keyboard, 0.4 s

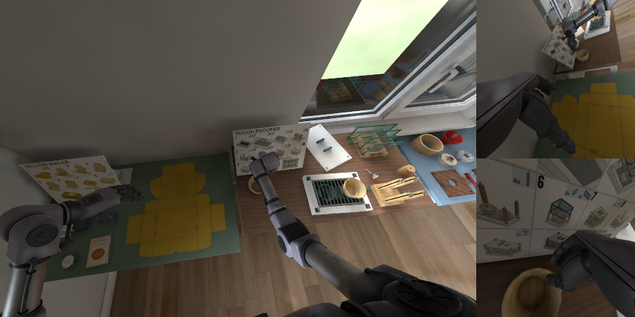R 144 855 337, -20 93 -32, 50 38 78, 22, tips 15 28 125, 22 65 125, 5 65 126, -11 40 66, -27 37 59. L -406 588 99, 0 100 0, -68 0 -73, 96, tips 15 12 123, 26 -105 124, 5 -106 125, -16 -106 122, -40 -102 103. Base. Head -17 63. Camera 1802, 0 89 45, 100 0 0

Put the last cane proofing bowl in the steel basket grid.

R> f8 s2 x5 thumb 0 4 0 index 0 -3 0 middle 0 -4 0
